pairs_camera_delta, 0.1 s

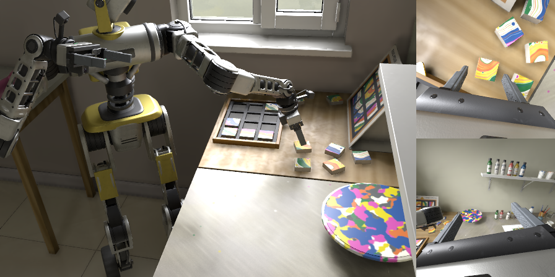R -222 -185 1036, 94 21 -27, -32 26 -91, 110. L 330 -12 1574, 41 75 53, 6 55 -83, 76. Base. Camera 946, -6 -83 -56

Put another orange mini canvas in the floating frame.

R: position x=+0 y=+0 z=+0 | L: position x=+12 y=+12 z=+0 rotation rx=-0.1 ry=-1.6 rz=-1.0 | base forward=+0 left=+0 turn_left=+0.0
